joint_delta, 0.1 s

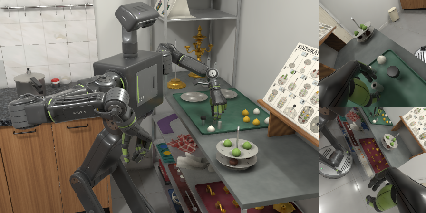R joints 74 100 -61 122 118 -85 -50, 277 -377 224, -7 -22 -97, 26 94 -23, 18, tips 15 31 124, 23 63 126, 6 63 125, -10 40 66, -21 39 60. L joints 95 121 -118 112 120 -51 -75, 228 452 46, 3 -4 -100, -67 74 -5, 30, tips 15 -25 124, 24 -70 125, 6 -70 125, -10 -40 66, -21 -39 60. Torso joints 457. Base. Camera 865 -1184 800, -48 80 -37, 86 51 -1

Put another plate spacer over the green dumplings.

R500500500500500500500499t500501500m500500500r500500500l500500500 L501499495498501503496492t500496499i500504500m500505500r500500500l500499500 B500500500
